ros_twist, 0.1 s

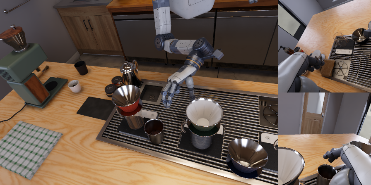R 504 -368 171, 47 -35 -81, -6 -93 36, 94, tips 15 -8 124, 24 102 125, 6 102 125, -10 41 66, -21 39 59. L 381 -43 417, 0 0 -100, -100 0 0, 96, tips 15 12 123, 21 -106 124, 4 -106 125, -13 -107 122, -28 -104 102. Camera 913 -586 702, -71 14 -69, 38 90 -20

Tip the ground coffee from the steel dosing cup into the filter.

right_twist: {linear: {x: -0.026, y: -0.043, z: -0.071}, angular: {x: 0.18, y: -0.38, z: -0.55}}
right_gripper: {position: 0.094}
right_thumb: {thumb_x: 0.000, thumb_y: 0.000, thumb_z: 0.000}
right_index: {index_x: 0.000, index_y: 0.000, index_z: 0.000}
right_middle: {middle_x: 0.000, middle_y: 0.000, middle_z: 0.000}
right_ring: {ring_x: 0.000, ring_y: 0.000, ring_z: 0.000}
right_little: {little_x: 0.000, little_y: 0.000, little_z: 0.000}
left_twist: {linear: {x: 0.000, y: 0.000, z: 0.000}, angular: {x: 0.00, y: 0.00, z: 0.00}}
left_gripper: {position: 0.096}
left_thumb: {thumb_x: 0.000, thumb_y: 0.000, thumb_z: 0.000}
left_index: {index_x: 0.000, index_y: 0.000, index_z: 0.000}
left_middle: {middle_x: 0.000, middle_y: 0.000, middle_z: 0.000}
left_ring: {ring_x: 0.000, ring_y: 0.000, ring_z: 0.000}
left_little: {little_x: 0.000, little_y: 0.000, little_z: 0.000}
